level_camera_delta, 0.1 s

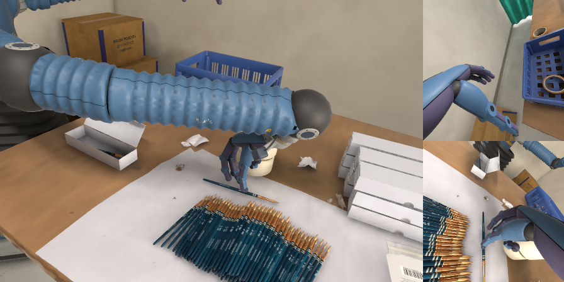R 95 427 516, -5 100 -3, -61 -1 79, 20, tips 15 25 144, 23 69 142, 6 49 142, -8 24 72. L -27 137 1237, 0 100 0, -97 0 -23, 116, tips 15 27 139, 23 -111 142, 6 -111 142, -10 -112 137. Camera 456, 4 53 85, 100 -7 0

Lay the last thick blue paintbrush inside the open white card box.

R500501500501505500499t500501500i500500500m500500500r500500500 L500500500500500500500
